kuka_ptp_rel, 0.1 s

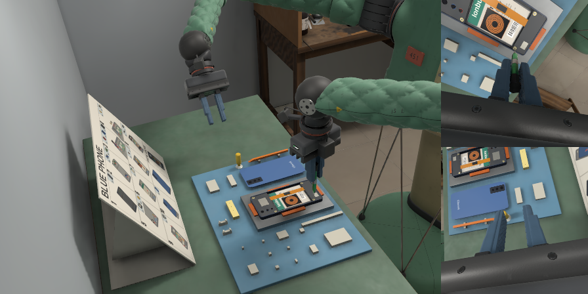R joints 107 59 -104 110 -58 48 -34, 765 -188 158, 19 68 -71, 96 -26 0, 24. L joints 115 40 -110 114 106 -79 -20, 689 109 115, 0 -1 -100, -100 -1 0, 12. Torso joints 540. Camera 1265 716 829, -39 -70 -60, -83 55 -10

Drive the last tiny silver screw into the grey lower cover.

R: PTP_REL {A1 -0.04, A2 0.01, A3 -0.02, A4 0.02, A5 -0.03, A6 -0.05, A7 -0.02}
L: PTP_REL {A1 -0.46, A2 0.10, A3 0.50, A4 0.06, A5 -0.28, A6 -0.34, A7 -11.46}
L: GRIP(0.0)
